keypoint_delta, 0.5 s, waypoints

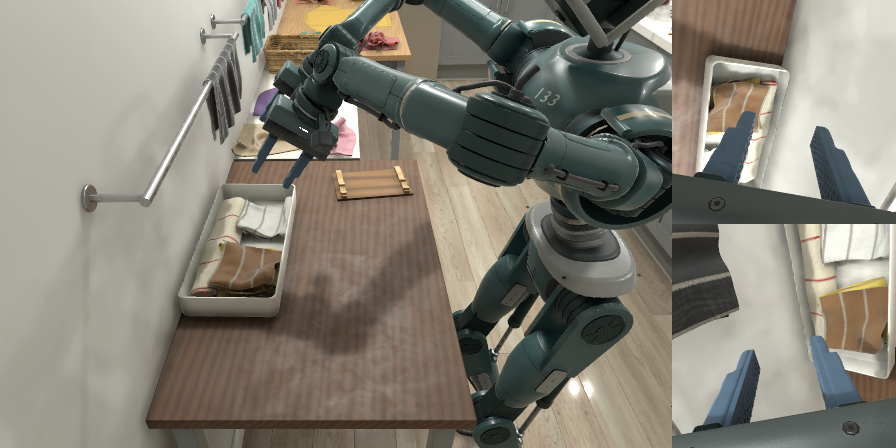R -135 473 975, -64 77 0, 77 64 -1, 43. L -112 444 727, -54 84 -1, -84 -54 1, 47. Base. Camera 819, -1 61 80, 100 2 0

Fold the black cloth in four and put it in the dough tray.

R464386555502504500511507500 L450423560481476500479493500
